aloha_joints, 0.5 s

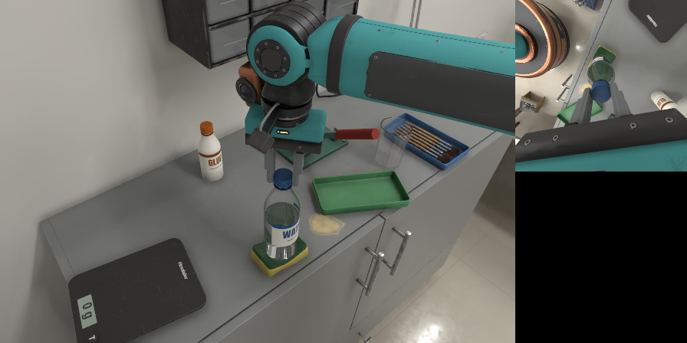R joints -22 -1 93 0 88 72, 601 216 217, 0 0 -100, 77 64 0, 30. Camera 259 520 654, 59 -43 -68, -61 -80 -2
[-0.381, -0.024, 1.629, -0.001, 1.533, 1.254, 0.27]

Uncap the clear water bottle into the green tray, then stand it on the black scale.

[-0.281, -0.002, 1.549, 0.001, 1.595, 1.327, 0.00]
